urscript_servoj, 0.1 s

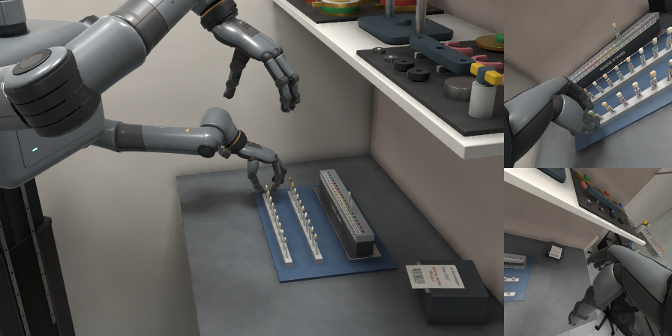R joints 97 32 -54 92 -116 102 -108, 496 96 469, 0 0 -100, 100 0 0, 96, tips 17 -13 122, 29 106 123, 6 107 125, -18 107 121. L joints -38 14 12 124 3 -51 30, 332 483 70, 9 5 -100, -81 -58 -10, 24, tips 23 -30 124, 25 -65 124, 6 -76 125, -15 -76 121. Torso joints 808. Base. Camera 890 -783 804, -38 81 -44, 91 41 -4
servoj([1.6849, 0.5668, -0.9422, 1.6056, -2.0183, 1.7803, -1.8781]) # right
rq_move(0) # right
set_thumb([0.017, -0.013, 0.122]) # right
set_index([0.029, 0.106, 0.123]) # right
set_middle([0.006, 0.107, 0.125]) # right
set_ring([-0.018, 0.107, 0.121]) # right
servoj([-0.6639, 0.2526, 0.2129, 2.1716, 0.0447, -0.8985, 0.5290]) # left
rq_move(192) # left
set_thumb([0.023, -0.030, 0.124]) # left
set_index([0.025, -0.065, 0.124]) # left
set_middle([0.006, -0.076, 0.125]) # left
set_ring([-0.015, -0.076, 0.121]) # left
set_torso([0.808])
set_base([0.000, 0.000, 0.0000])

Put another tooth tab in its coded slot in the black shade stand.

servoj([1.6849, 0.5673, -0.9420, 1.6068, -2.0181, 1.7806, -1.8775]) # right
servoj([-0.6559, 0.2346, 0.2012, 2.1291, 0.0226, -0.8590, 0.5277]) # left
set_thumb([0.023, -0.029, 0.124]) # left
set_middle([0.006, -0.076, 0.124]) # left
set_base([0.000, 0.000, 0.0001])
